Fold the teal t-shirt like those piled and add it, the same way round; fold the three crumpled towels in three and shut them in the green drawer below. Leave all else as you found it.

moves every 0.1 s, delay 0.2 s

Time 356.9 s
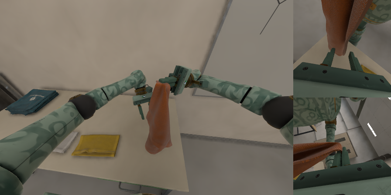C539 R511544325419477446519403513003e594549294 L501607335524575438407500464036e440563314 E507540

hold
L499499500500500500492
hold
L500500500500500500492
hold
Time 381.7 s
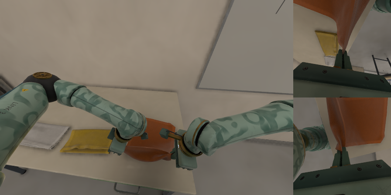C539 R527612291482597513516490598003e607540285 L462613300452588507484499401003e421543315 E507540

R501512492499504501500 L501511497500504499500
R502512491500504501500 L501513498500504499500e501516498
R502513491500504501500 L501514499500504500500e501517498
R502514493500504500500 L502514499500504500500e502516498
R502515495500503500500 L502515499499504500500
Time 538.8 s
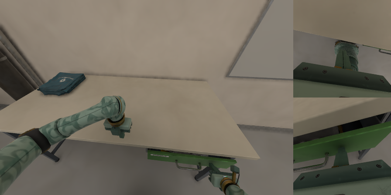C539 R595669299509563577599500488000e627576237 L468619315500600500599500487000e403583292 E507540

R501499506
R501499506
R501499506
R501499505
R501499505
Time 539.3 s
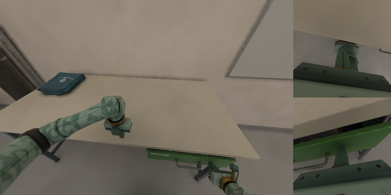C539 R596669301509563577599500488000e627576237 L468619315500600500599500487000e403583292 E507540

R501499506
R502499506
R502499506 L500500500
R501499505
R501499505
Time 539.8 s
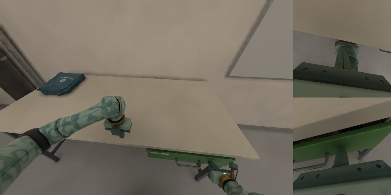C539 R596669302509563577599501488000e627576238 L468619315500600500599500487000e403583292 E507540

R501499505
R502499506
R502499506
R502499506
R501499505
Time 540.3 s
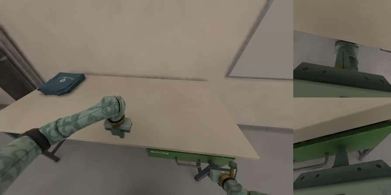C539 R596669304509563577599501488000e627576239 L468619315500600500599500487000e403583292 E507540

R501500505
R501500505
R501500505
R501500504
R501500503
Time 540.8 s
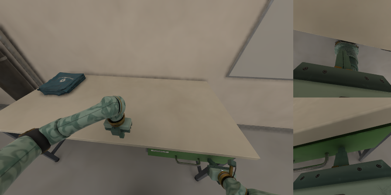C539 R596669306509563578599500488000e627576239 L468619315500600500599500487000e403583292 E507540

R501499503
R501499503
R501499504
hold
hold
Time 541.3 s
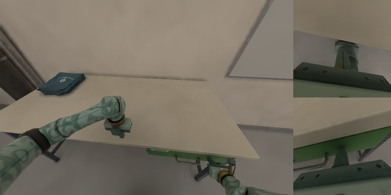C539 R597669307509563577599500488000e626576240 L468619315500600500599500487000e403583292 E507540

R501499504
R501500505
hold
R501500506
R501500507
R500500500500500500500
hold
R500500501
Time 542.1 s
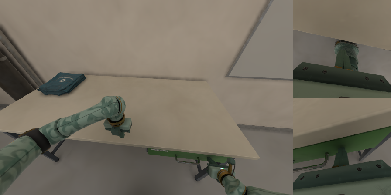C539 R597669307509563577599500488000e626576240 L468619316500600500599500487000e403584292 E507540

hold
hold
hold
R500499496501500499540 L500500500500500500540
R499499489501500499540 L500500500500500500540
R498499480501501500540 L500499500500500500540
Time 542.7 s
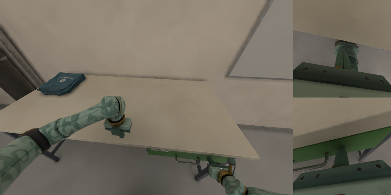C539 R596669307509563577599500488000e626576239 L468619315500600500599500487000e403583292 E507540

R498497475500501500530 L500499499500500500540
R499496474500500500500
R499495475
R500493477
R501491479499500500500
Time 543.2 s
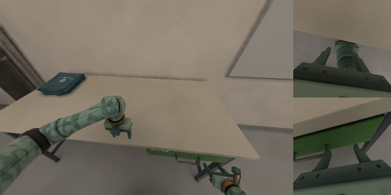C539 R596668297510562578599500488070e628575234 L468619315500600500599500487070e403583292 E507540

R503487481e507486492
R504483482499500500500
R505479484499500500500
R506476485499500500500
R507473487499500500500
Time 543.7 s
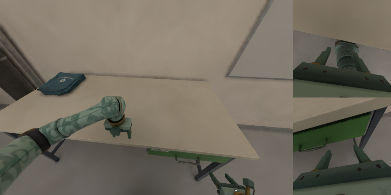C539 R596663286510563577599500488070e632569228 L468619315500600500599500487070e403583292 E507540

R507473489
R506478493
R504485496500500500500
R502492499
hold
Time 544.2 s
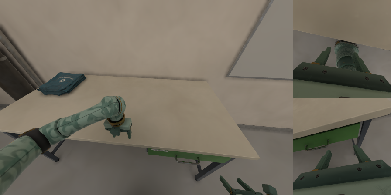C539 R600649279510565576599500487070e636556219 L468619315500600500599500487070e403583292 E507540

R500500500
hold
hold
hold
hold
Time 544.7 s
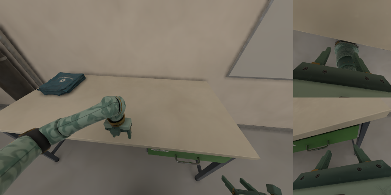C539 R601647278510565576599500487070e636554218 L468619315500600500599500487070e403583292 E507540

hold
hold
hold
hold
hold
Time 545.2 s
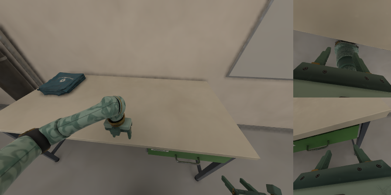C539 R601647278510565576599500487070e636554218 L468619315500600500599500487070e403583292 E507540

hold
hold
hold
hold
hold
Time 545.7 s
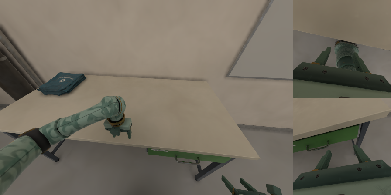C539 R601647278510565576599500487070e636554218 L468619315500600500599500487070e403583292 E507540

done
